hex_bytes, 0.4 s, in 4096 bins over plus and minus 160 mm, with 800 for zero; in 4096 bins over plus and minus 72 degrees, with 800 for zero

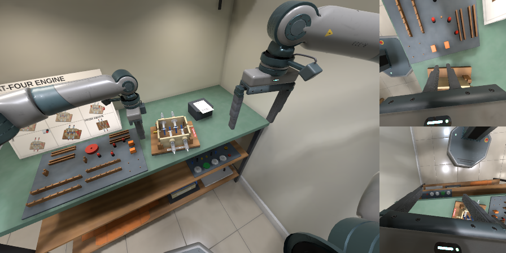R 201 306 350, 0 100 0, -97 0 -23, 128. L -223 484 462, 0 100 1, -33 -1 94, 23. Base. Head -13 43. Camera 578, 0 69 73, 100 0 0

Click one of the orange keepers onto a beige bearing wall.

8028047FE800800800000A3572E8FE807804779C32800800800800800
